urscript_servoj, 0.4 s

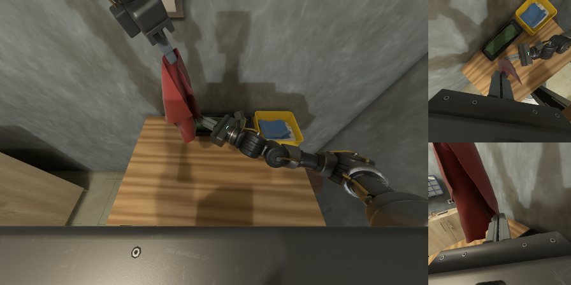R joints 46 31 -79 118 13 -19 48, 505 48 205, 51 86 5, 86 -51 0, 2. L joints 141 24 -99 112 -70 28 128, 473 100 446, 33 -20 -92, -81 -56 -17, 2. Torso joints 719. Base. Head 0 55. Camera 122 0 603, 57 0 -82, 0 -100 0
servoj([0.8048, 0.5399, -1.3800, 2.0629, 0.2259, -0.3265, 0.8293]) # right
rq_move(251) # right
servoj([2.4664, 0.4158, -1.7218, 1.9541, -1.2285, 0.4972, 2.2392]) # left
rq_move(251) # left
set_torso([0.719])
set_base([0.000, 0.000, 0.0000])
set_head([0.0007, 0.9609])

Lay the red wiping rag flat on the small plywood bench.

servoj([1.0140, 0.6493, -1.4078, 2.1613, -0.0109, -0.3970, 1.0709]) # right
rq_move(255) # right
servoj([2.3826, 0.5504, -1.6880, 2.0724, -1.1293, 0.3939, 2.2359]) # left
rq_move(255) # left
